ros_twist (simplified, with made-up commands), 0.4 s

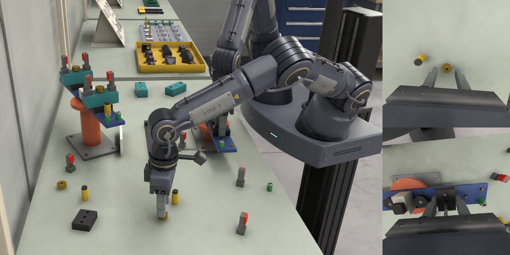R 352 10 949, 0 0 -100, 25 97 0, 43. L 631 239 889, 0 1 -100, 50 86 0, 44. Base. Camera 937 1017 1536, -39 -80 -45, -91 41 4

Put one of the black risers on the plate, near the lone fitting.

right_twist: {linear: {x: 0.000, y: 0.000, z: 0.000}, angular: {x: 0.00, y: 0.00, z: 0.00}}
right_gripper: {position: 0.058}
left_twist: {linear: {x: 0.000, y: 0.000, z: 0.000}, angular: {x: 0.00, y: 0.00, z: 0.00}}
left_gripper: {position: 0.044}
cmd_vel: {linear: {x: 0.000, y: 0.000}, angular: {z: 0.000}}
